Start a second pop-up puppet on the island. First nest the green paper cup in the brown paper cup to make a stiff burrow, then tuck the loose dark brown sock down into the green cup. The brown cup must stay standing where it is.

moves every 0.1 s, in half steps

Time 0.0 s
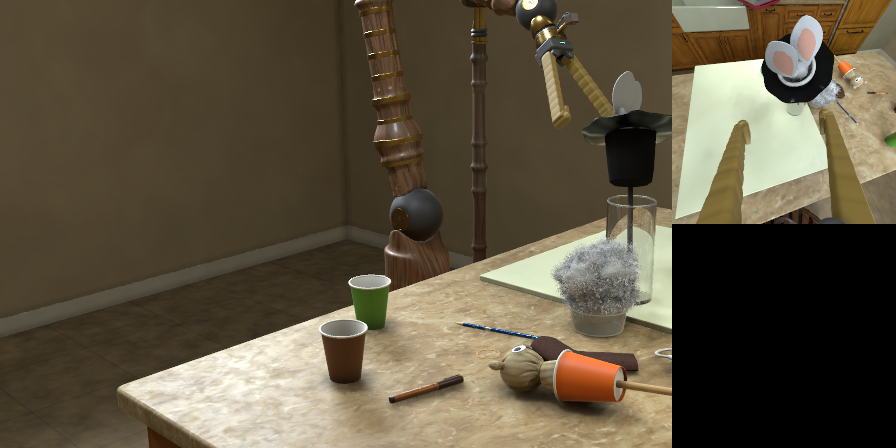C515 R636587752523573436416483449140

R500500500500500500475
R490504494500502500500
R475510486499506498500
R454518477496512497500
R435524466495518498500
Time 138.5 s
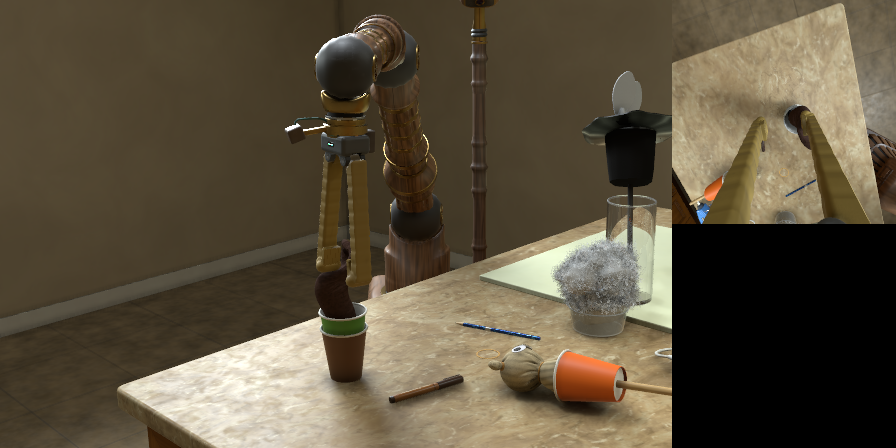C515 R499618609495600498448499585070

R503502505
R502500504
R499500503
hold
R496500497
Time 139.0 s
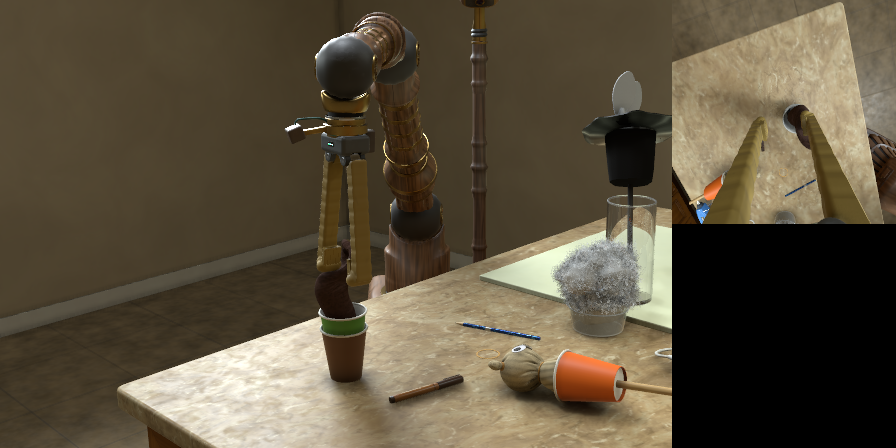C515 R499618610495600498448499585070

R495500496
hold
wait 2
R501500497
R500500496
R502502495
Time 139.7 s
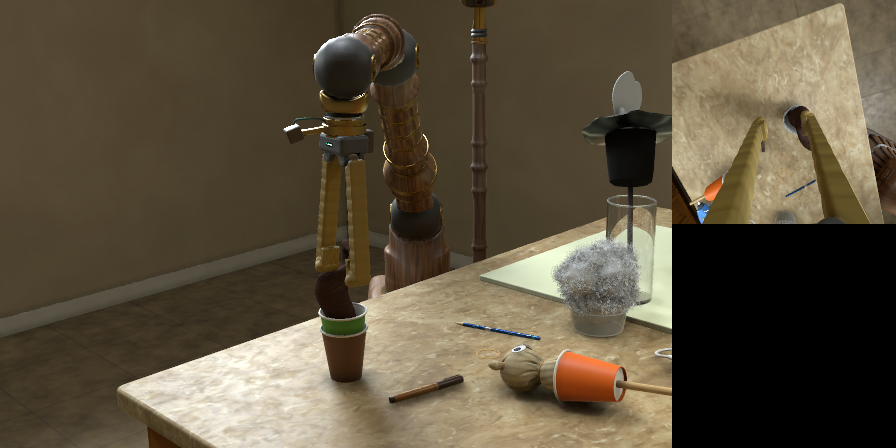C515 R498618609495600498448499585070

hold
R504500498
R504500503
R503500505
R503500505
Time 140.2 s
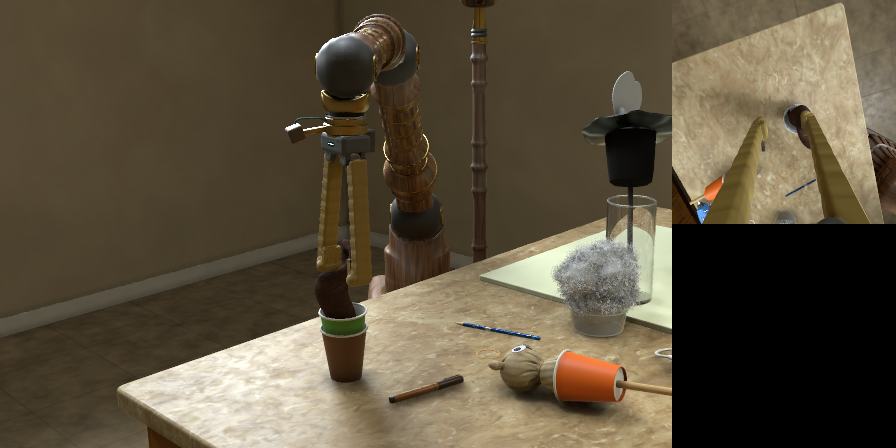C515 R499618609495600498448499585070

R502500504
R499500503
R496500502
R495500498
R495500496
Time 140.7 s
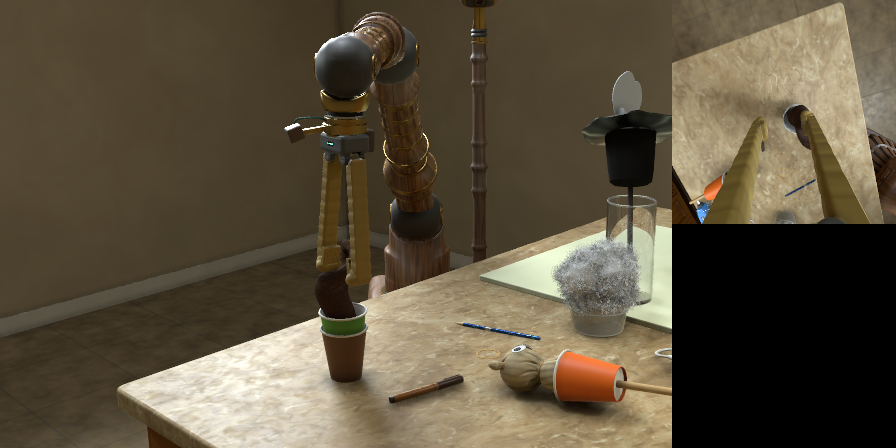C515 R498618610495600498448499585070

R495500494
R494498497
hold
R499498503
R501500506
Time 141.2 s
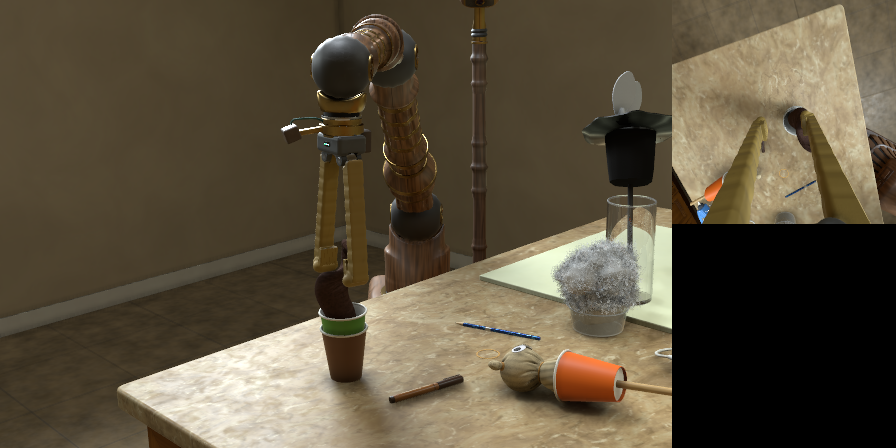C515 R497618609495600498448499585070

R503498505
R503498505
R503500505
R504500503
R504500498
